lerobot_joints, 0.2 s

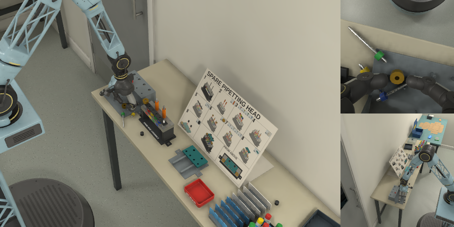R joints -1 38 -4 126 5 16 -108, 575 -23 21, 1 -1 -100, -19 98 -1, 30, tips 0 -28 158, 30 125 157, 0 25 160, -30 123 159. Torso joints 518. Base. Camera -86 -1351 1509, 39 57 -72, 82 -57 0
{"j1.pos": -1.0, "j2.pos": 37.7, "j3.pos": -3.7, "j4.pos": 125.6, "j5.pos": 5.1, "j6.pos": 16.5, "j7.pos": -108.0, "grip.pos": 20, "thumb_x.pos": 0.0, "thumb_y.pos": -27.9, "thumb_z.pos": 157.9, "index_x.pos": 30.3, "index_y.pos": 124.8, "index_z.pos": 156.6, "middle_x.pos": 0.0, "middle_y.pos": 25.4, "middle_z.pos": 160.0, "ring_x.pos": -30.3, "ring_y.pos": 122.6, "ring_z.pos": 158.9, "t1.pos": 518.1, "forward.pos": 0.0, "left.pos": 0.0, "turn_left.pos": 0.0}

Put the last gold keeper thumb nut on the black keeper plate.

{"j1.pos": -0.8, "j2.pos": 38.6, "j3.pos": -3.4, "j4.pos": 125.5, "j5.pos": 5.1, "j6.pos": 15.6, "j7.pos": -108.0, "grip.pos": 20, "thumb_x.pos": 0.0, "thumb_y.pos": -28.0, "thumb_z.pos": 157.8, "index_x.pos": 30.3, "index_y.pos": 124.7, "index_z.pos": 156.7, "middle_x.pos": 0.0, "middle_y.pos": 26.2, "middle_z.pos": 160.1, "ring_x.pos": -30.3, "ring_y.pos": 124.8, "ring_z.pos": 156.9, "t1.pos": 518.2, "forward.pos": 0.1, "left.pos": 0.0, "turn_left.pos": 0.0}
